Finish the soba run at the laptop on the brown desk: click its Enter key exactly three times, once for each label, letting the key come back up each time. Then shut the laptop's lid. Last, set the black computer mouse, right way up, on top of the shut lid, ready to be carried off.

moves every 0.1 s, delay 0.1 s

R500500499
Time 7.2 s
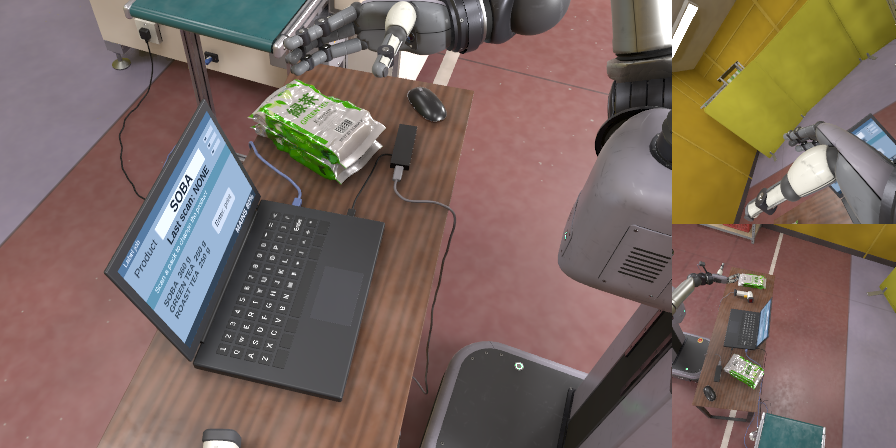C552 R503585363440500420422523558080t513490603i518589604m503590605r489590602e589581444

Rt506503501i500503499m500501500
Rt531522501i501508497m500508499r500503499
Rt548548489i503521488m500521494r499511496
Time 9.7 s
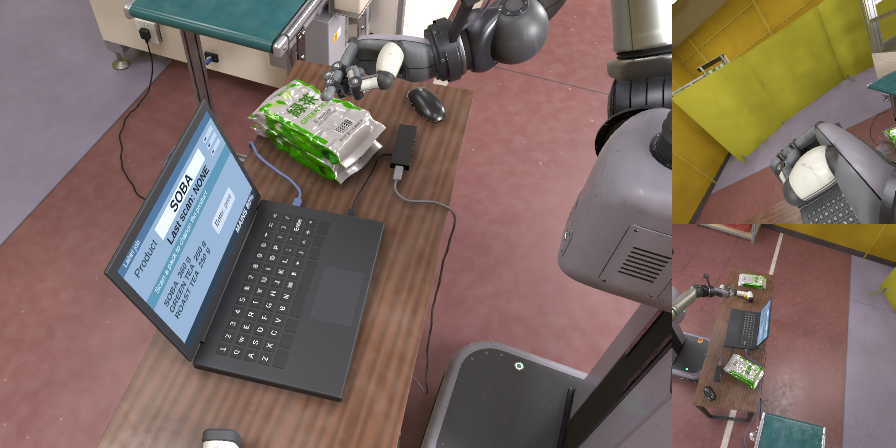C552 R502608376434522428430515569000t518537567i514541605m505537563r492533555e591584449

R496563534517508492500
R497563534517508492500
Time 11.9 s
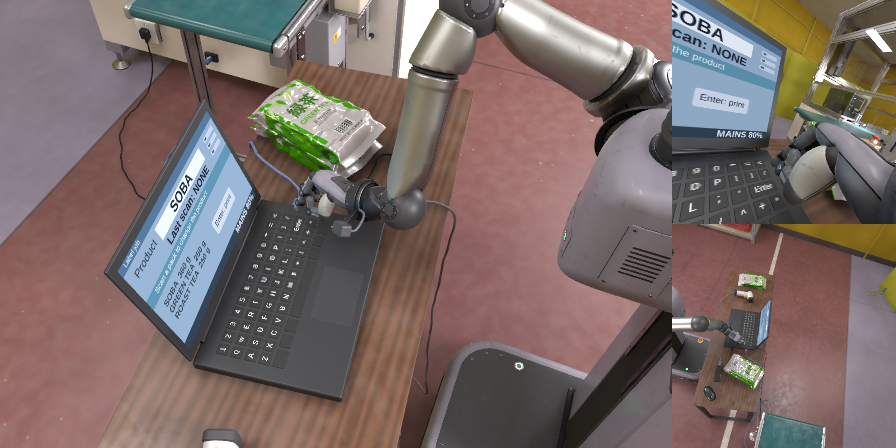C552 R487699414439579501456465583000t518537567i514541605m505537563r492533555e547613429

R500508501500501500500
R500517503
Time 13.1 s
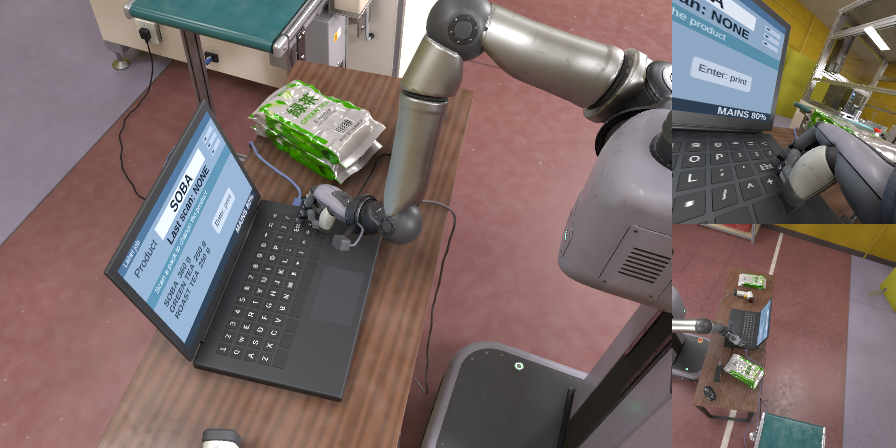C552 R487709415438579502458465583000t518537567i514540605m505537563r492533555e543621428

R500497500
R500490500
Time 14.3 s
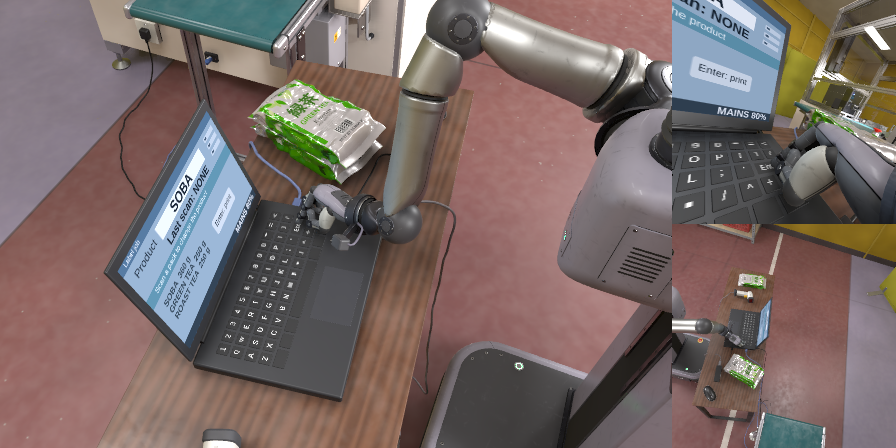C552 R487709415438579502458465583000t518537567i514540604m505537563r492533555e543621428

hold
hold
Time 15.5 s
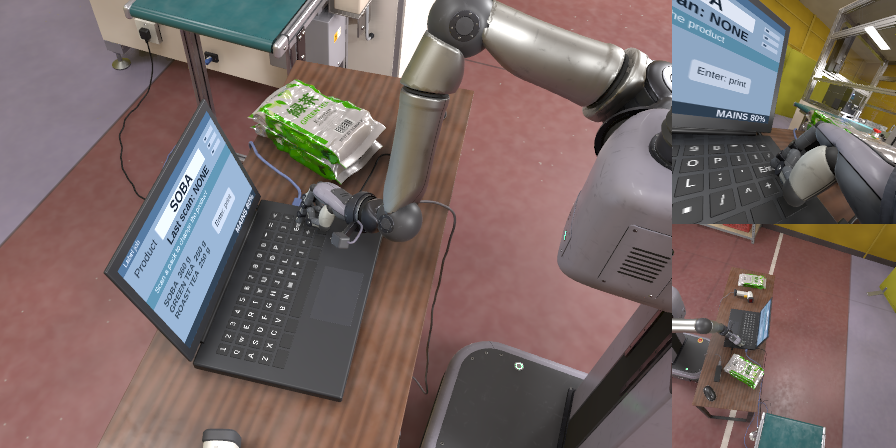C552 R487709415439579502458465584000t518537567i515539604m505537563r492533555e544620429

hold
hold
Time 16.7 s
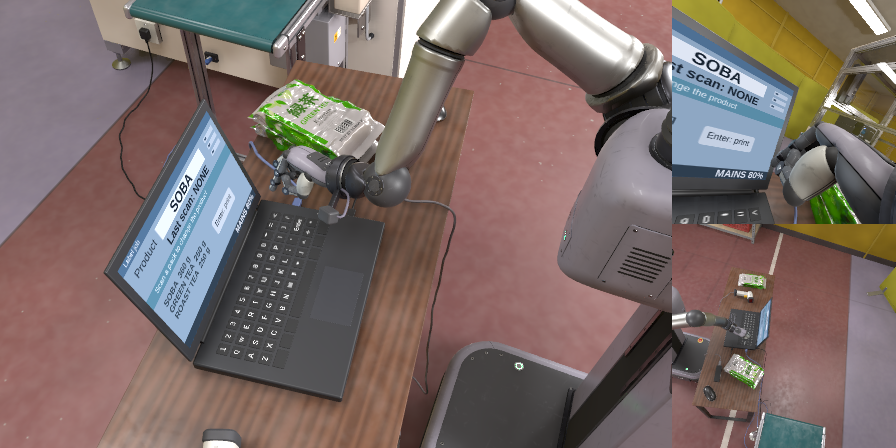C552 R477684413437578505444451567000t518537567i514540605m505537563r492533555e551603426

R468451493516483501500
R468452493516484501500
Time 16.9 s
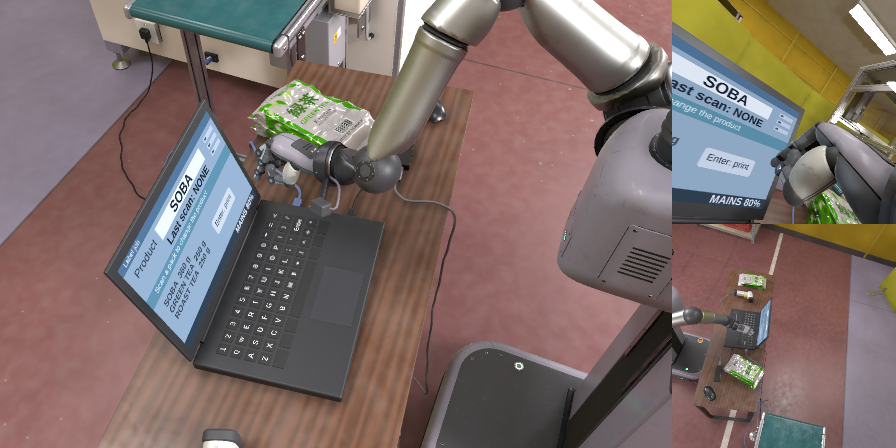C552 R471676412437577506438445557000t518537567i514540605m505537563r492533555e553599425

R470454493516484501500
R472457493515485501500
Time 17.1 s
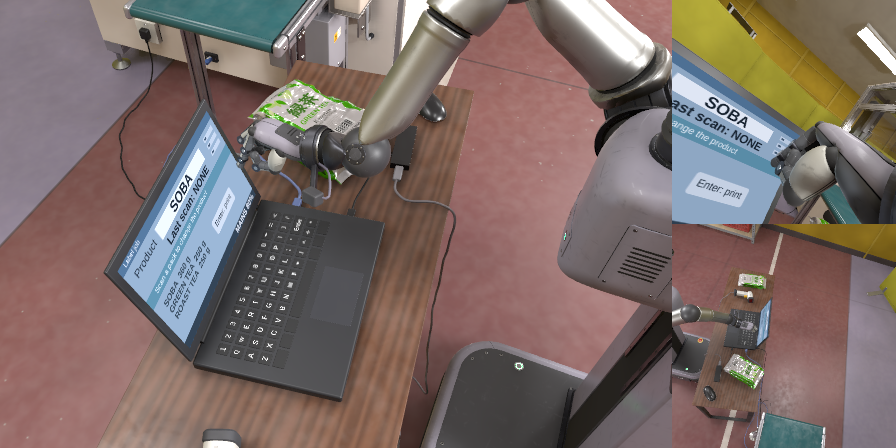C552 R466668411436576507434440545000t518537567i514540605m505537563r492533555e556596423

R477464494512488501500e507492499
R482472495509491501500
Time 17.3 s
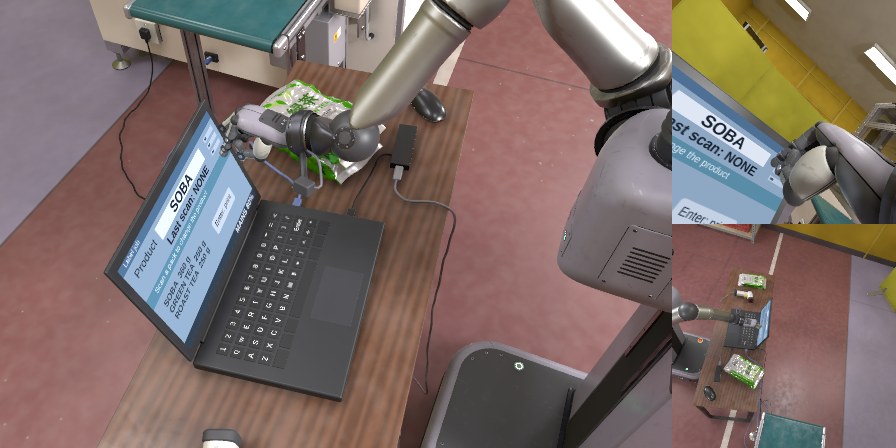C552 R461661410435575508431437534000t518537567i514540605m505537563r492533555e557594422

R489483497505494500500
hold
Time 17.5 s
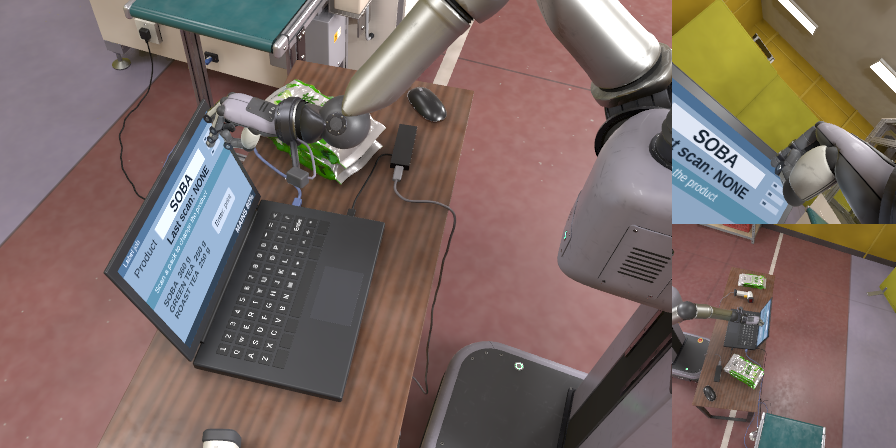C552 R458656409434575508429434526000t518537567i514540605m505537563r492533555e558593422

R499497499501499500500
hold
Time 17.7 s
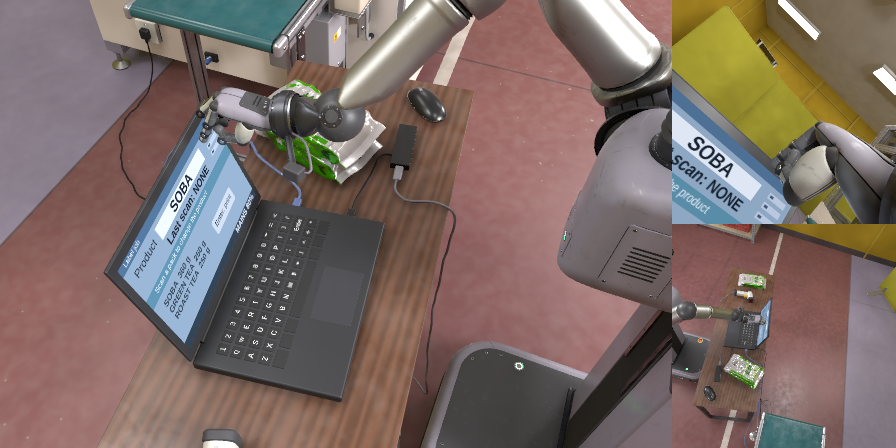C552 R456654408434575508428434523000t518537567i514540605m505537563r492533555e558592422

hold
hold
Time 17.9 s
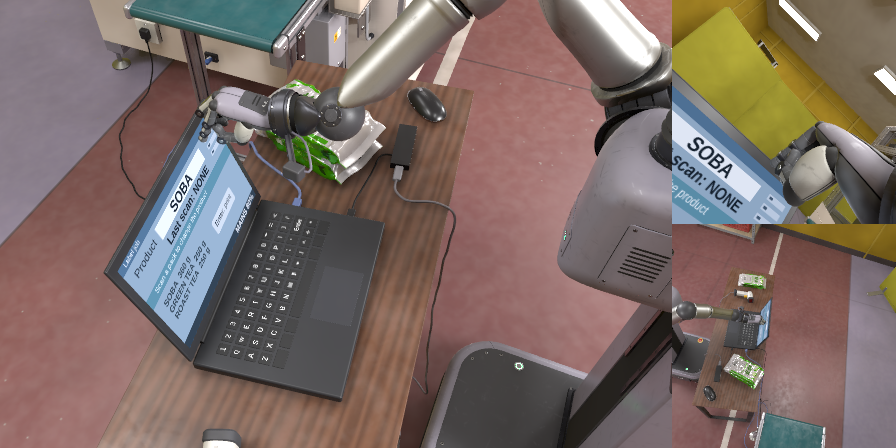C552 R456654409434575508428434523000t518537567i514540605m505537563r492533555e558592422

hold
hold
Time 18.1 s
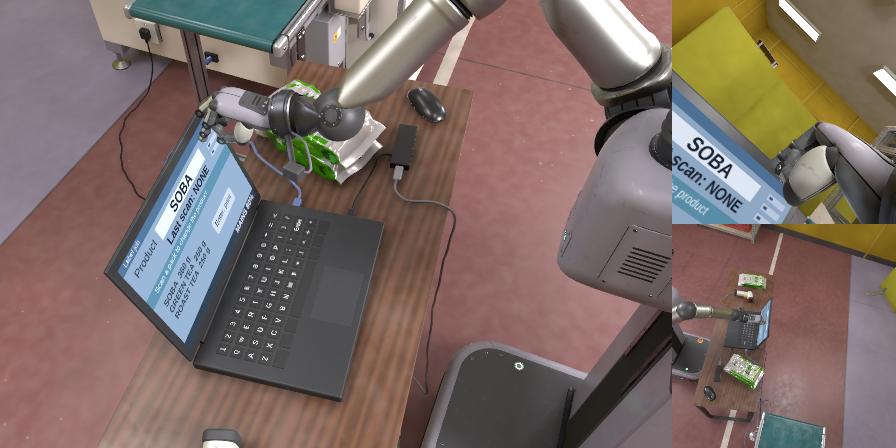C552 R456654408434574508428434523000t518537567i514540605m505537563r492533555e558592422

R501499499
hold
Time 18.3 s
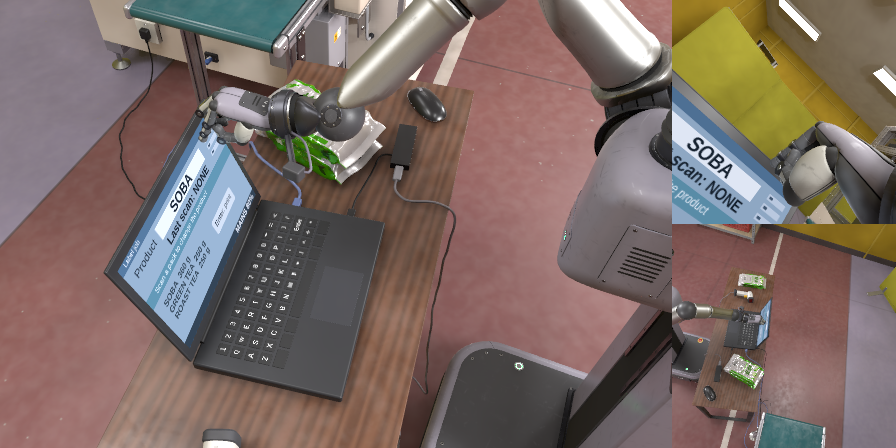C552 R456654408434574508429434523000t518537567i514540605m505537563r492533555e558592422

hold
Rt502502501i499505501m500500501
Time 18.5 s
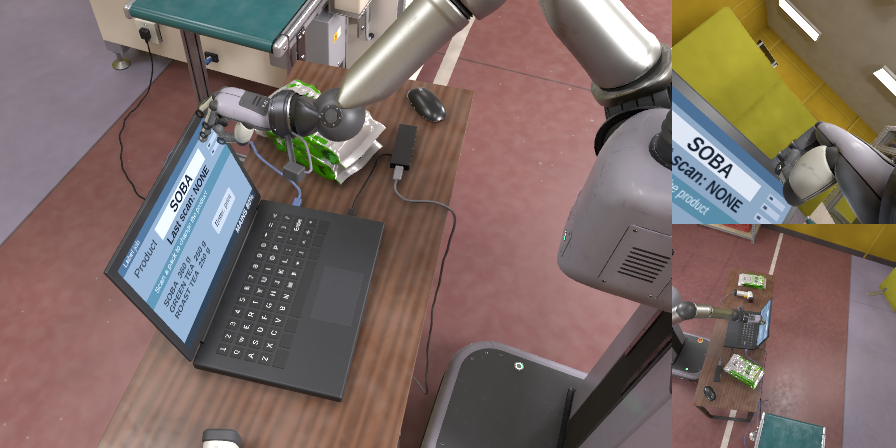C552 R456654408434574508428434523000t518537567i514540605m505537563r492533555e558592422

Rt512512506i498526504m499501513r500500505
Rt522524507i501556496m498522537r499507528
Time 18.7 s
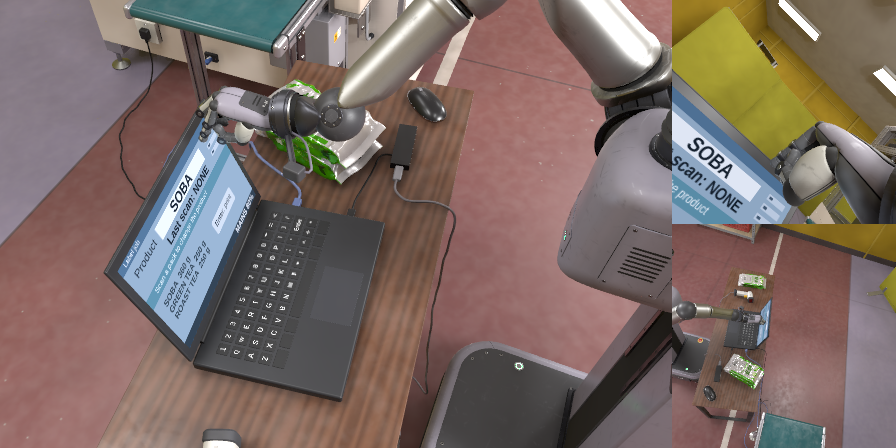C552 R456653408434574508428434523000t518537568i514541605m505537563r492533555e558592422

Rt526534502i504568481m498566537r496541545
Rt519536492i508553474m499589507r494578527
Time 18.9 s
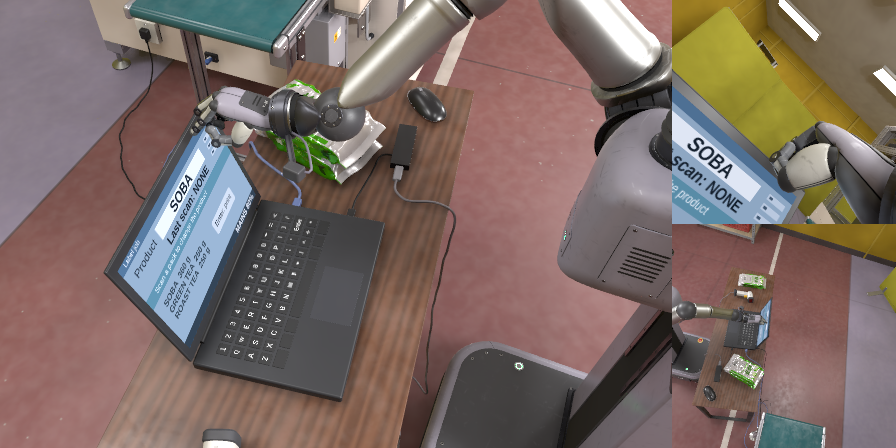C552 R456653408434574508429434523000t529548574i513567608m504539580r491533565e558592422

Rt508529486i508526481r495577499
Rt501517486i505508492
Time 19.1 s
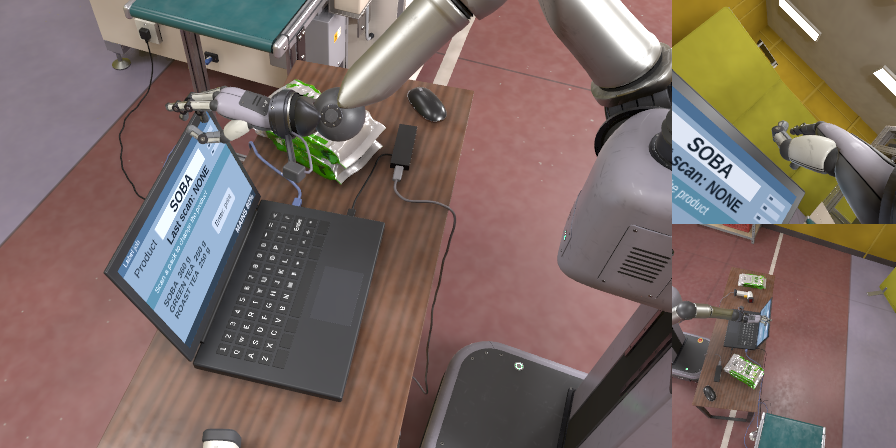C552 R456653408434574508428434523020t548571574i517609592m503597606r489572602e558592422

Rt499506493i502499501m501506493r499515489
Rt501500499i500486509m501494504r500500499
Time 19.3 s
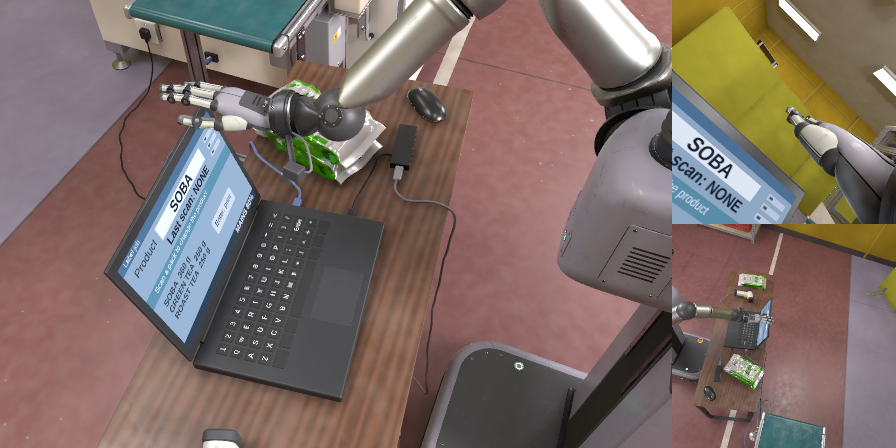C552 R456653408434574508428434523023t550586563i521617585m503626589r486614589e558592422

Rt503497503i498466510m500472513r501483509
Rt504495505i498459503m500454509r503464509
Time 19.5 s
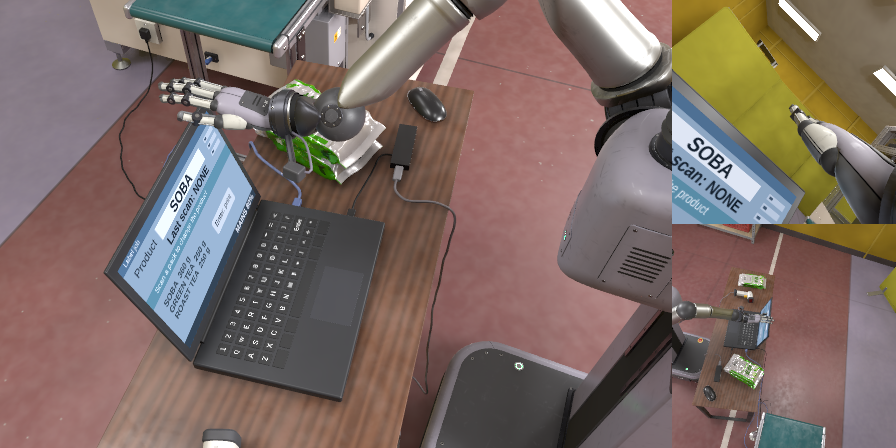C552 R456653408434574508429434523019t549587561i522613588m504625589r486617587e558592422

Rt504495504i498468495m500457500r503457501
Rt503496503m500475495r502468493
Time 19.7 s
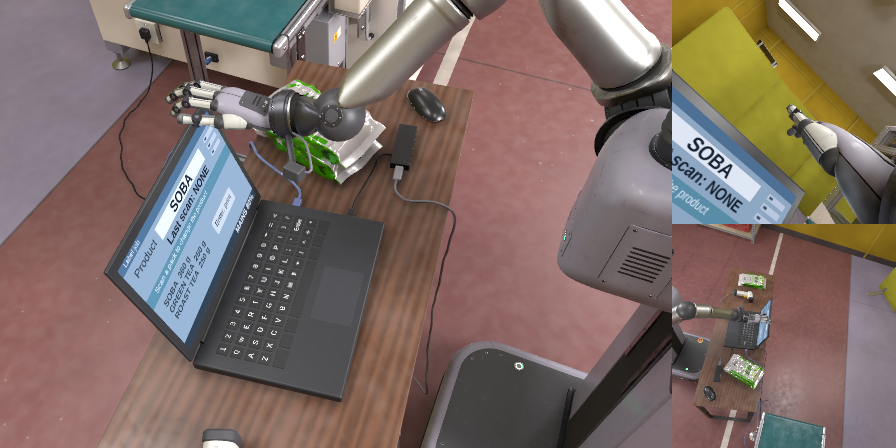C552 R456653408434574508429434523000t552584564i520584595m504598601r487598595e558592422

Rt501498501i500494496
Rm500495497r500495497
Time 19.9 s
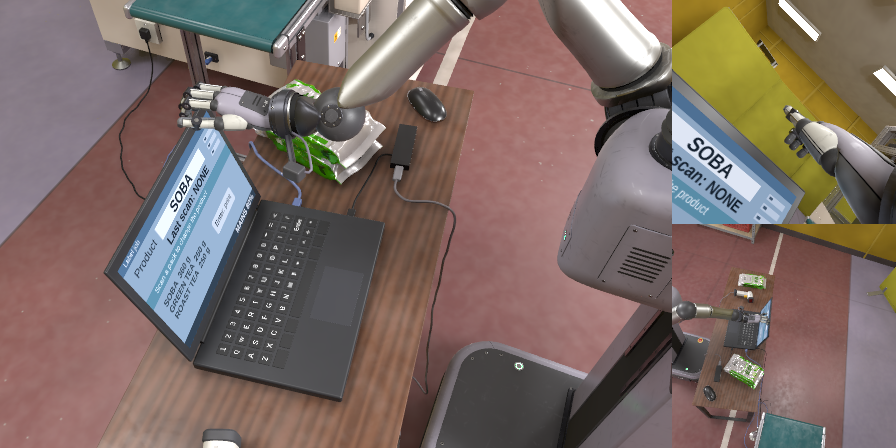C552 R456653408434574508429434523000t554581566i519570590m504575596r489571592e558592422

Ri500499499
R495502501
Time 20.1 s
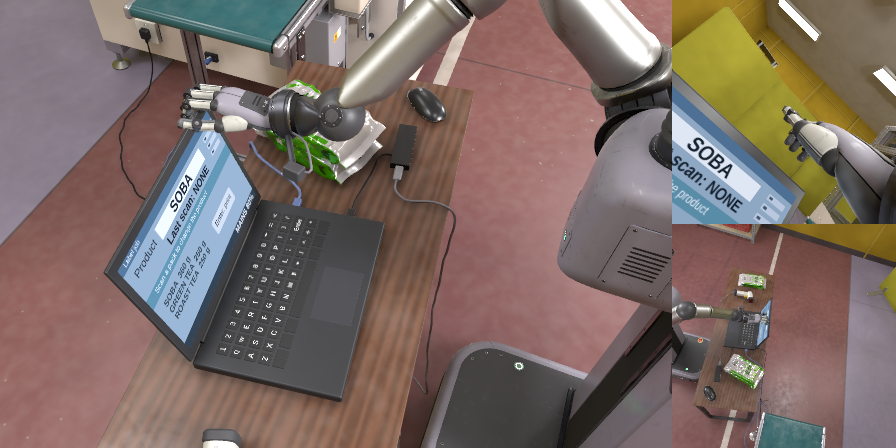C552 R456653408434574508428434523000t554581567i519568588m504573595r489566589e558592422

R485505503
R474511506
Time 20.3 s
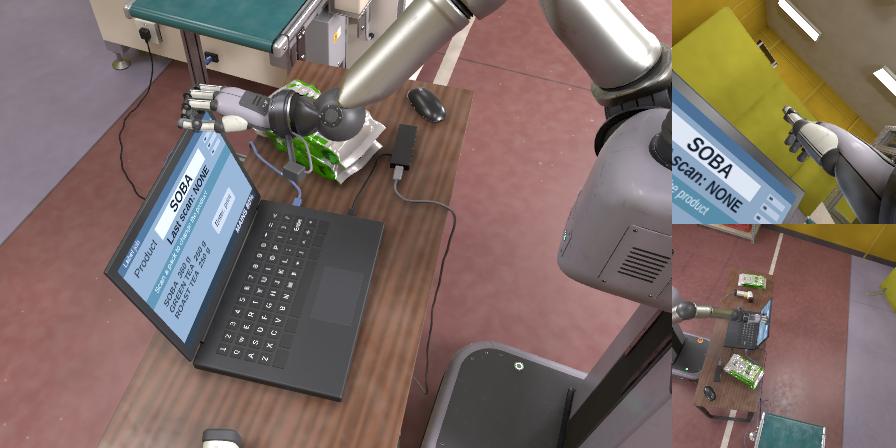C552 R456654408434574508429434523000t554580567i519568588m504571593r489566589e558593422

R466517508
R470524507
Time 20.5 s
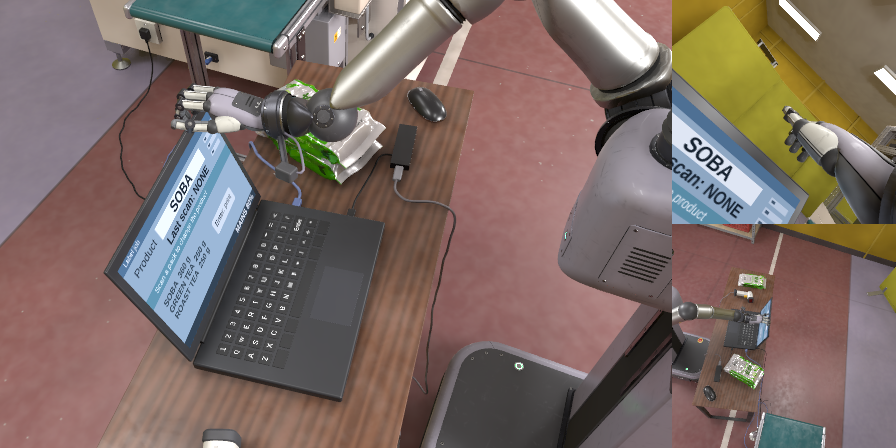C552 R452655409434574508428434523000t554580567i519568588m504571593r489566589e556595422

R484531503
R500531499
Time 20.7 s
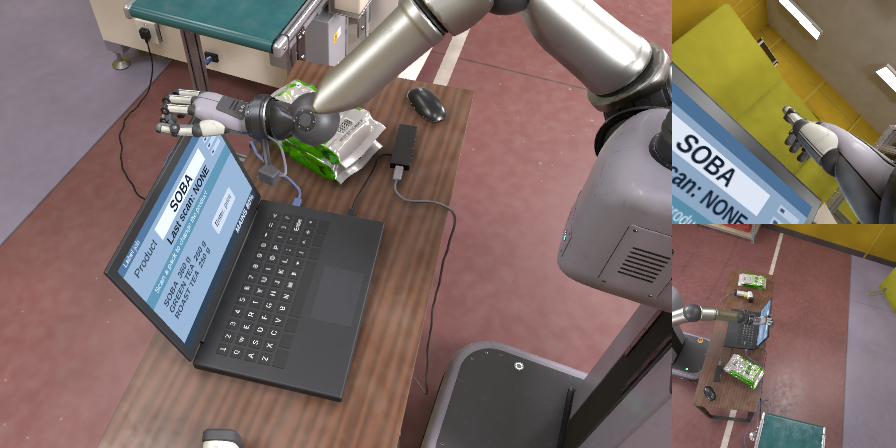C552 R447659411434575508428434523000t554580567i519568588m504571593r489566589e552600421

R514523496
R527511493
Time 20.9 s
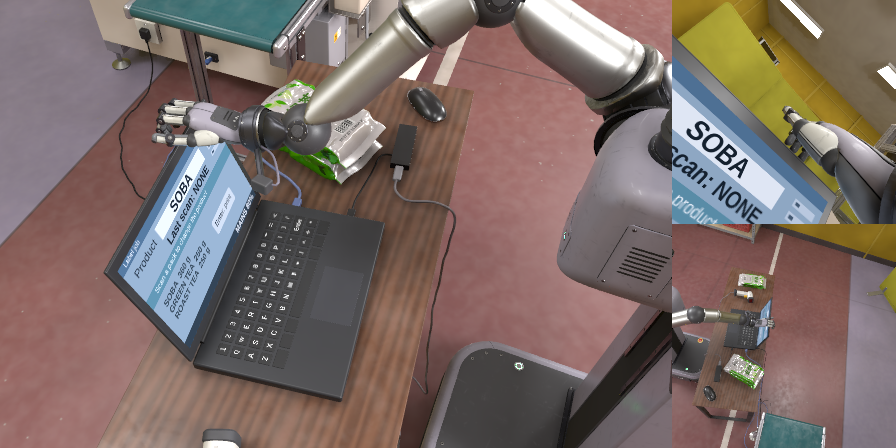C552 R445664411434575508428434523000t554580567i519568588m504571593r489566589e549604422

R541499489
R553493486500500499500
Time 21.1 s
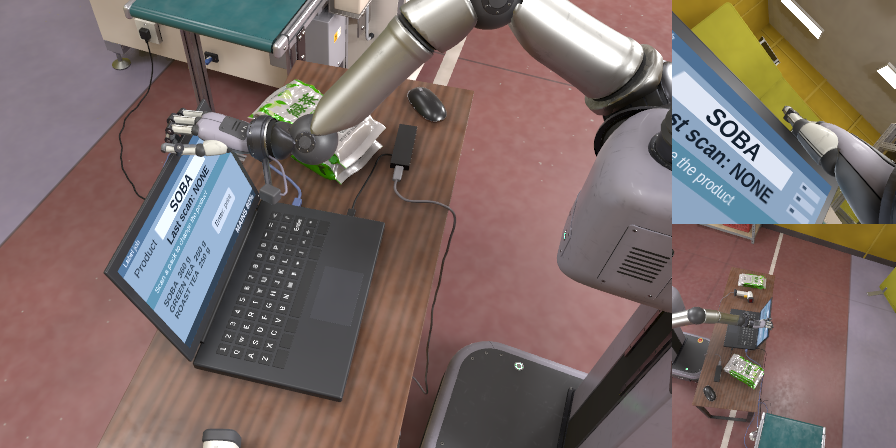C552 R448667410434574508429434523000t554580567i519568588m504571593r489566589e550604422

R563493484500500498500i500498500r500498500
R567497483499500497500
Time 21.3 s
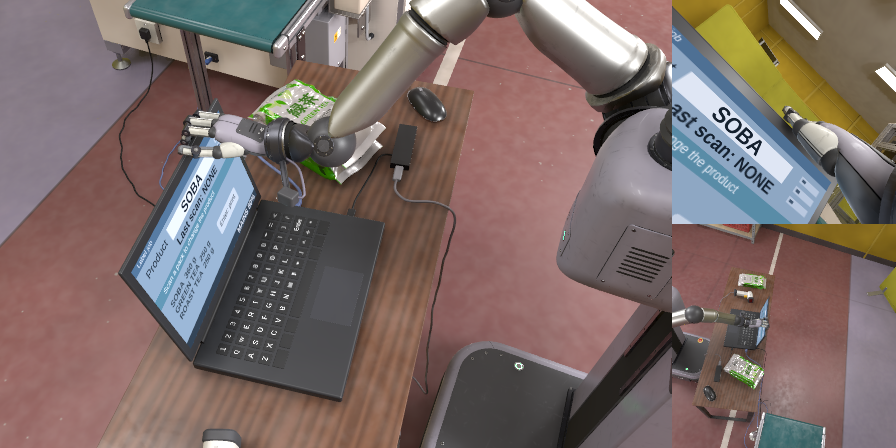C552 R456666408434574508429434523000t554580567i519569588m504571593r489568589e553599423

R568503482499500497500r500497500e524475502
R567510483500500497500i500498499
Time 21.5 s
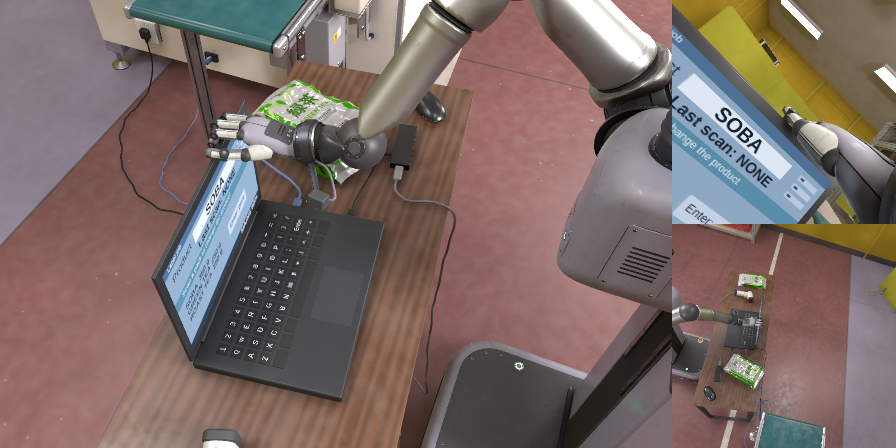C552 R467665406435575508428435523000t554580567i519568588m504571593r489568589e557594423

R566517483500500497500r500497499
R563524484500500497500r500497499
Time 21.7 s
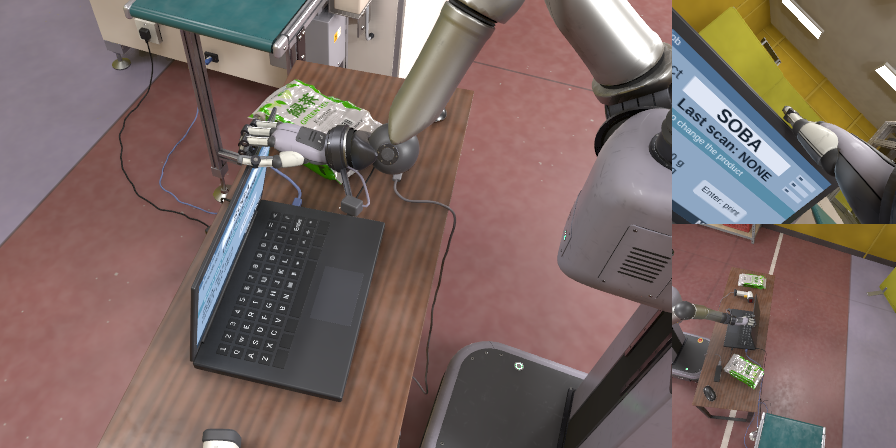C552 R478666403436576507427436523000t554580567i519568588m504571593r489567589e561590423

R560530484500500496500
R557537485500500496500i500501500
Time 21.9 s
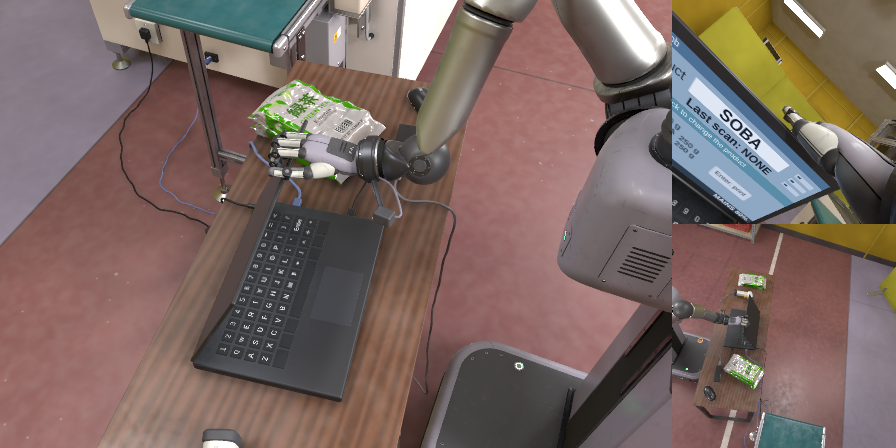C552 R488670401437577507426437523000t554580567i519567588m504571593r489566589e562589423

R553543486
R547549488499500497500
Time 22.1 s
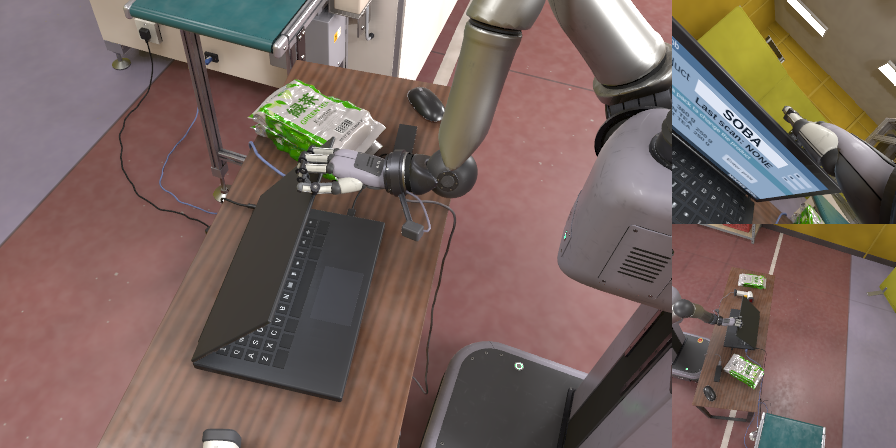C552 R498676399439579507424439523000t554580567i519567588m504571593r489566589e560590421

R541554489499500497500r501498499e461547489
R535557491499500497500e460560498
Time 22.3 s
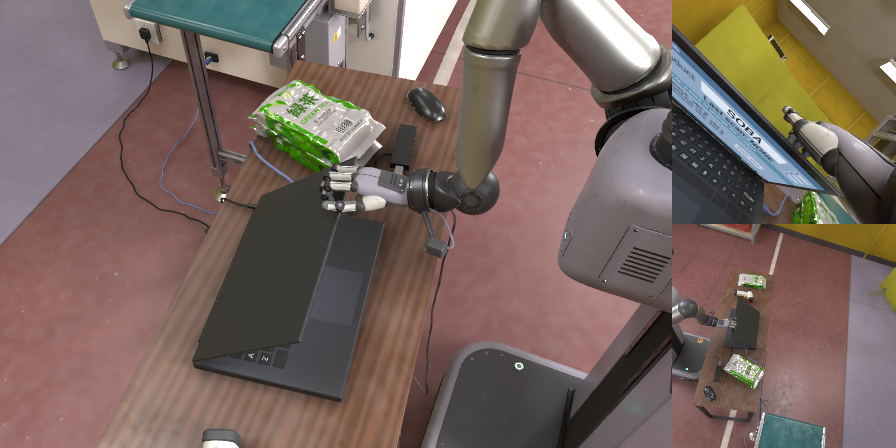C552 R506683397440580507423440523000t554580567i519568588m504571593r489565589e556595418

R529560492500500497500e462570507
R521556495500500497500r500499500e471567505
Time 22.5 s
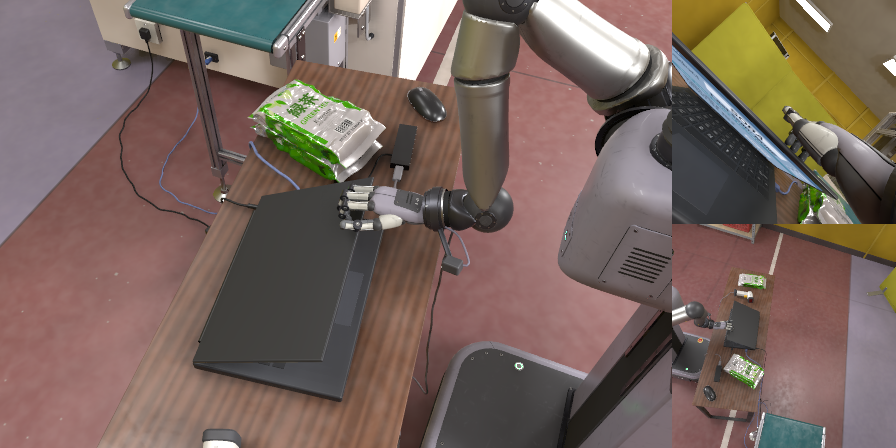C552 R512692395441581507422442523000t554580567i519568588m504571593r489565588e549603417

R514548497e480557503
R509536498500500498500e488543505
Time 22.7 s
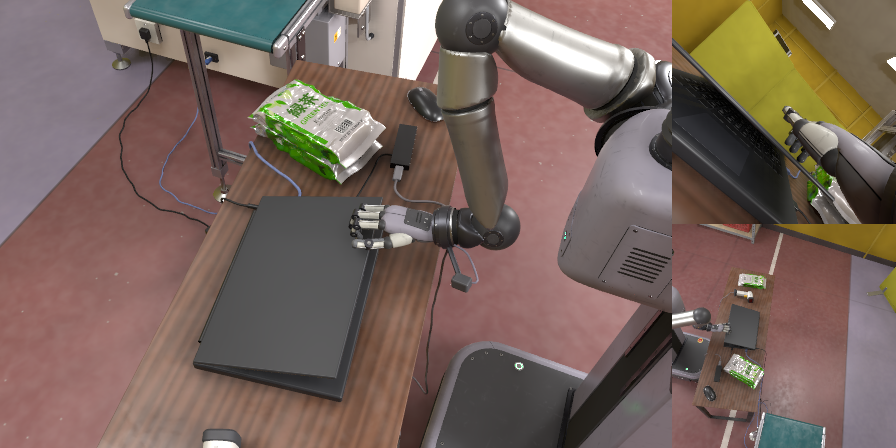C552 R516702395443582507421443523000t554580567i519568588m504571593r489564588e543615418

R505526499r500500501e493532508
R503517500r500501501e496521508
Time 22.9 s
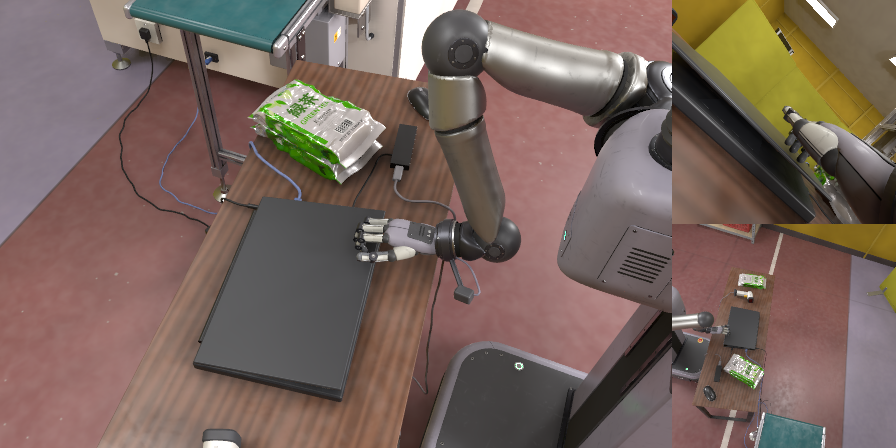C552 R518709394444582507421444523000t554580567i519568588m504571593r489564588e541623418

hold
Rr499501500
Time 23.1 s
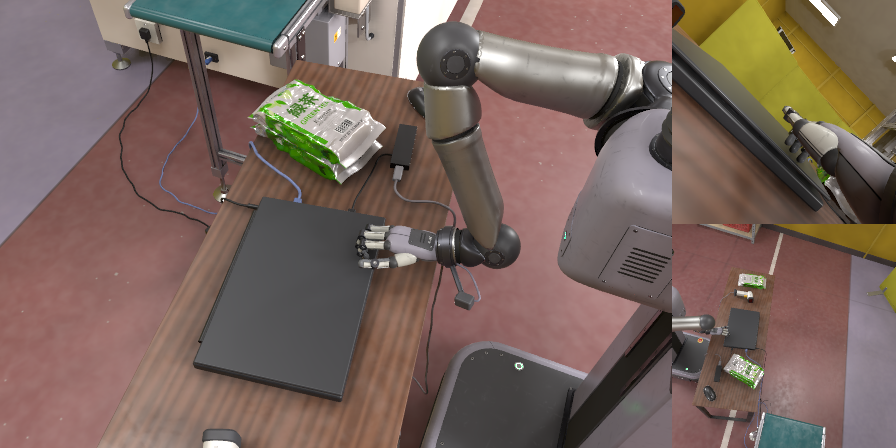C552 R519713394444583507420444523000t554580567i519568588m504571593r489564589e540627419

hold
hold
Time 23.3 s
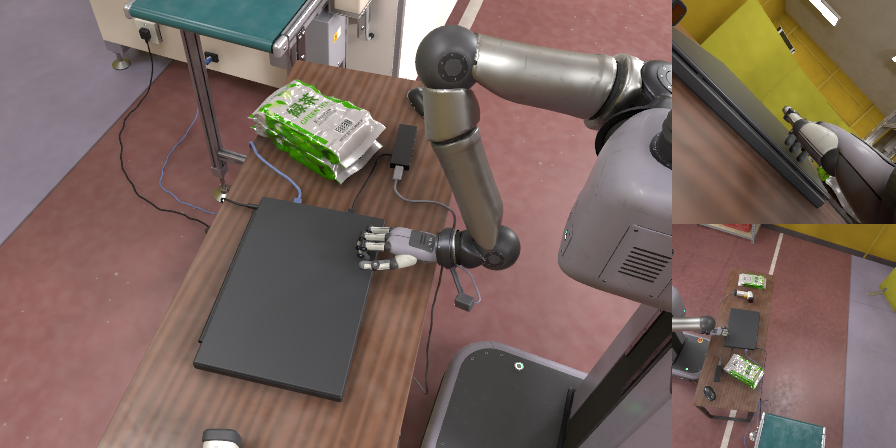C552 R519713394444583507420444523000t554580567i519568588m504571593r489566589e540628420

R499495504498504500500
R499487508497509501500
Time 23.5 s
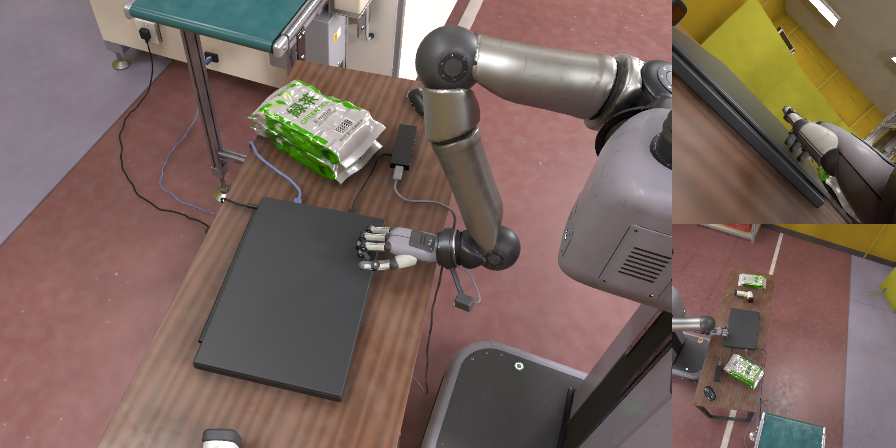C552 R519713394444583507420444523000t554580567i519568588m504571593r489566589e540629420

R499477515495514502500
R499469519494518503500
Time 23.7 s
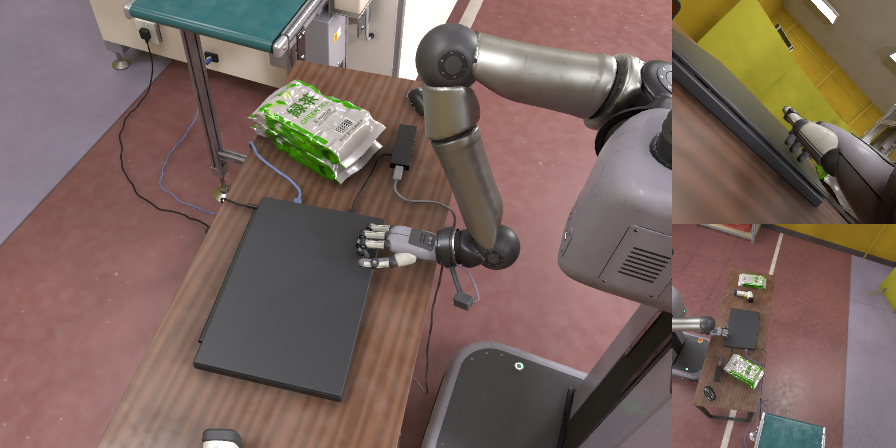C552 R519712395444583508421444527000t554580567i519568588m504571593r488566589e540628421

R500465523493521504500
R500464525492523504500e512473517
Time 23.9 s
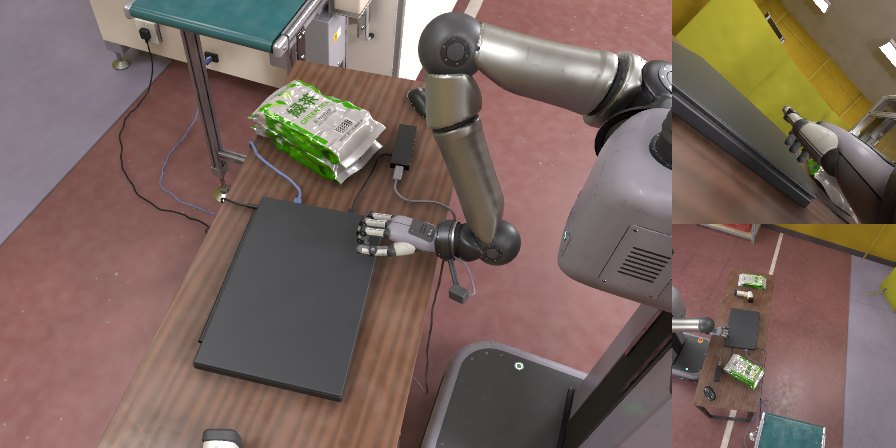C552 R519708398444582511425444536000t554580567i519568588m504571593r488566589e541625425

R501466527492524504500e513468507
R503468528493524505500e513463499
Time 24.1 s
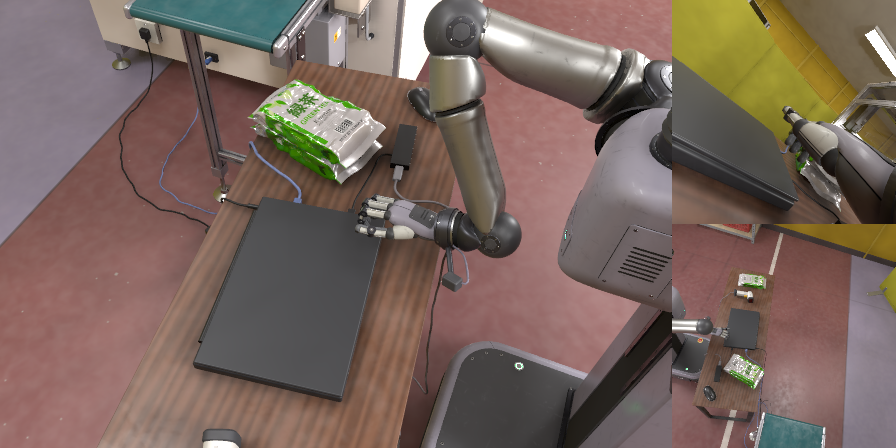C552 R518702403444582514431445547000t554580567i519568588m504571593r488566589e543622429

R505473529493524505500e513465497
R507477532493524505500e514466496
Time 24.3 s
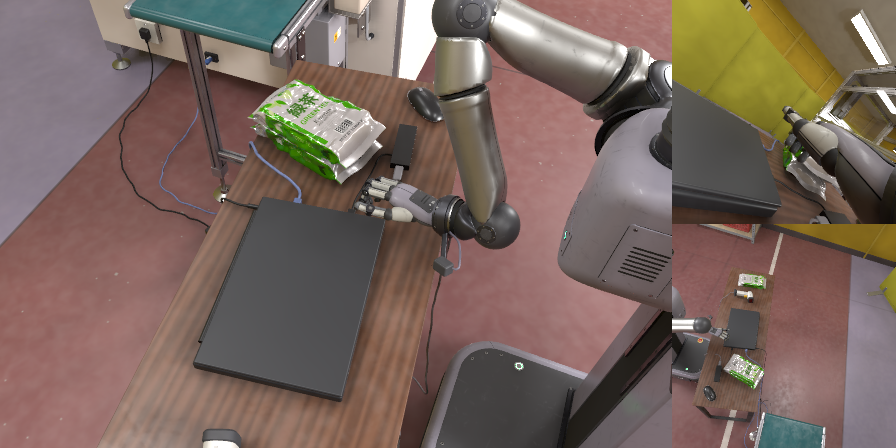C552 R519696407444581518440446559000t554580567i519568588m504571593r488566589e545616429

R509481534493524504500e515469496
R511485536493524504500e516470496
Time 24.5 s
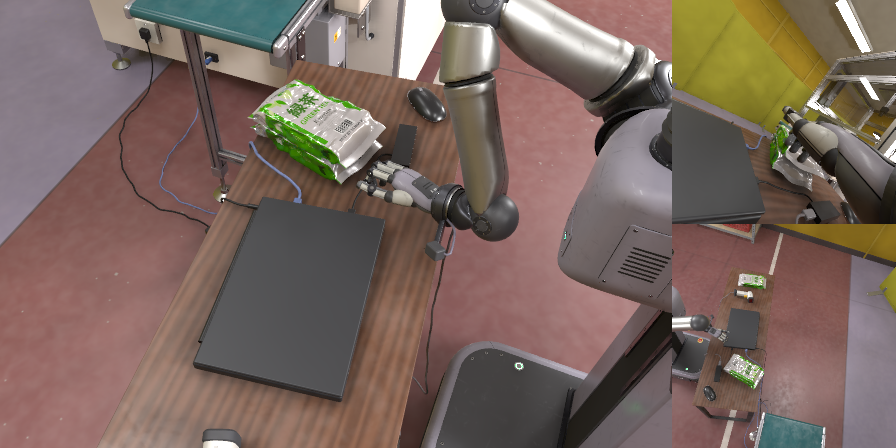C552 R520692413445580522450447568000t554580567i519568588m504571593r488566589e547610428

R514489537493524504500e515476500
R516493539492524504500e515484510
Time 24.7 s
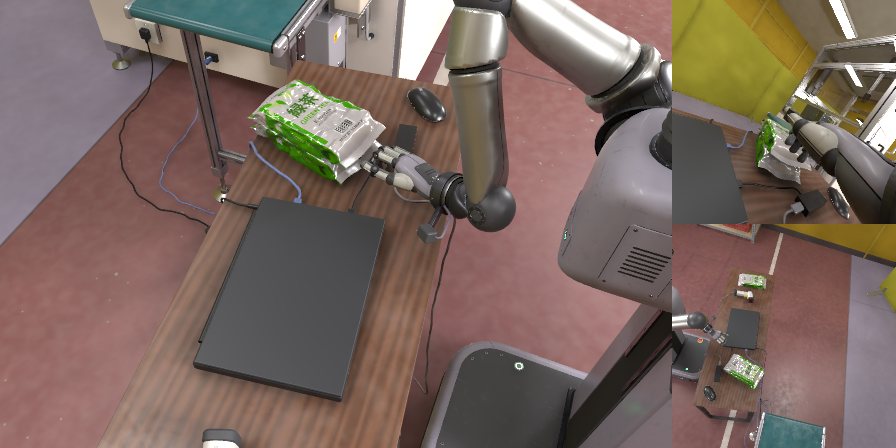C552 R521690419446580526461449577000t554580567i519568588m504571593r488566589e550605428

R517496540492524504500
R518499542492524504500
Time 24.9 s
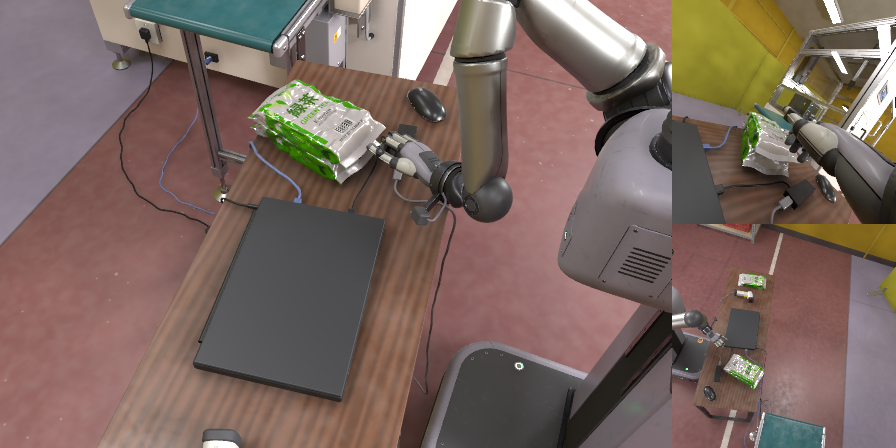C552 R524688425448580530473452583000t554580567i519568588m504571593r488566589e553602429

R518499542493524504500
R518500542493524504500
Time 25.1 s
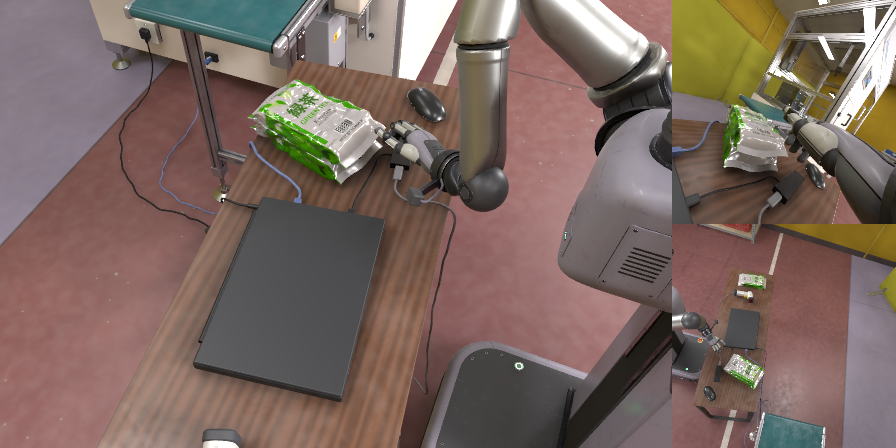C552 R526688432450580533486455588000t554580567i519568588m504571593r488566589e555601433

R518499542493524504500
R518499542493524504500
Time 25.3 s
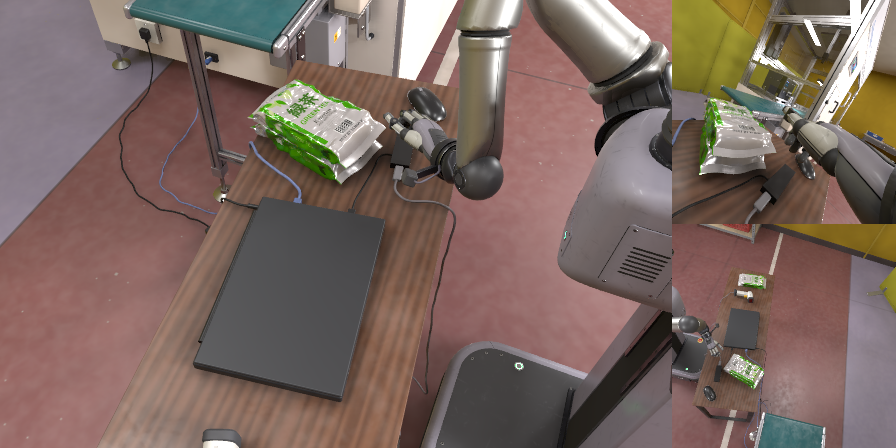C552 R529688439453581536499459591000t554580567i519568588m504571593r488566589e558600438

R519499542493524504500
R519499542493524504500
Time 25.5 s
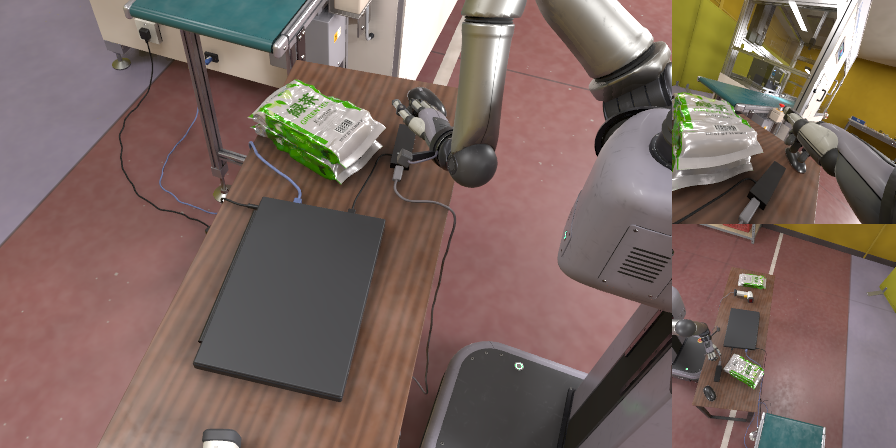C552 R532688446456581538512463592000t554580567i519568588m504571593r488566589e561600444

R518500542493524504500
R518500542493524504500
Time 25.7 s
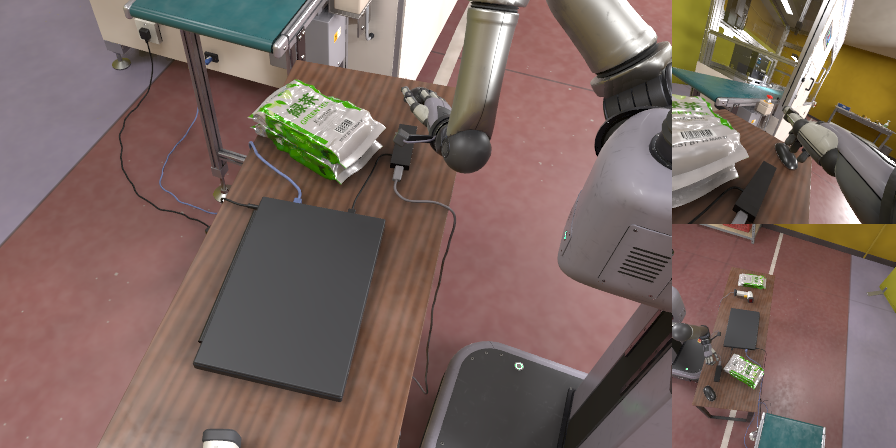C552 R535688454460582541525467591000t554580567i519568588m504571593r488566589e566599449

R518501542493524504500
R517502541492523505500
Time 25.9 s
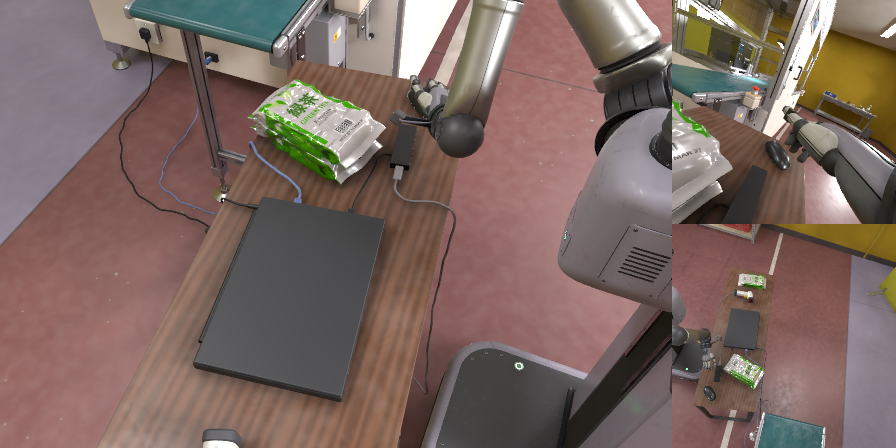C552 R538688461464583542538472588000t554580567i519568588m504571593r488566589e571599454

R517504541492523505500
R516507540492524504500e528510524
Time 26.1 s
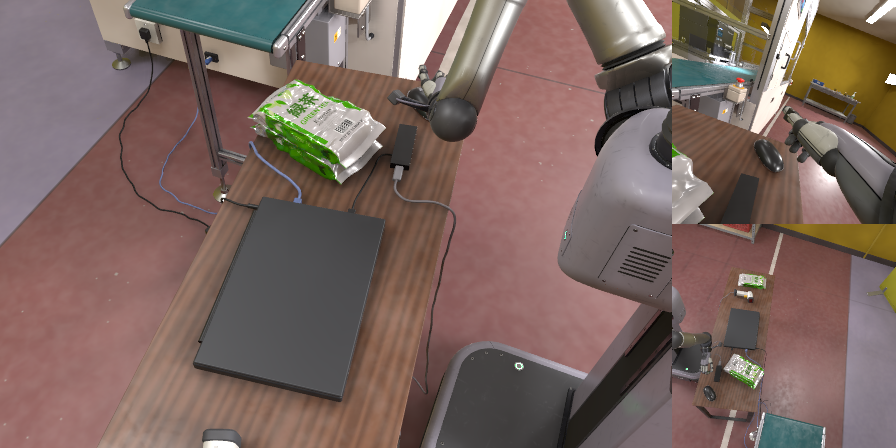C552 R541689468467584543551477583000t554580567i519568588m504571593r488566589e576599458

R515510540493524504500
R515513539493524504500
